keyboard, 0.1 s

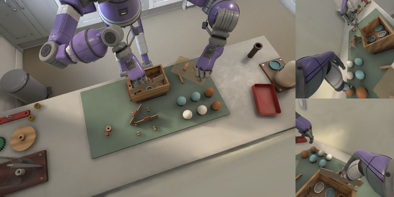R -38 645 361, 31 95 0, 35 -11 -93, 0, tips 15 42 125, 16 56 125, 6 44 69, -10 41 61. L 217 646 377, 23 95 -20, 67 0 74, 30, tips 15 -16 124, 15 -78 125, 6 -44 74, -10 -40 66. Base. Camera 825, -4 92 39, 100 4 0

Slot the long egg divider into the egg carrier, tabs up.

R> d1 f5 w11 L> x1
